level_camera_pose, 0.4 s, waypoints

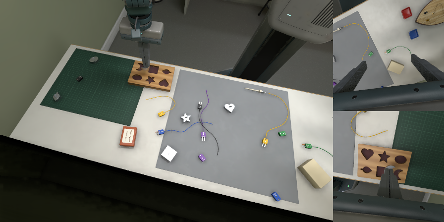R -66 498 441, 1 100 -1, -98 1 19, 0. L 539 388 143, 0 100 0, 88 0 -48, 128. Base. Camera 1359, 2 91 42, 100 -3 0
R483624360501600499402501519000 L635597286500600500588500452128 B500500500

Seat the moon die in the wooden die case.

R476632368500600500402500518000
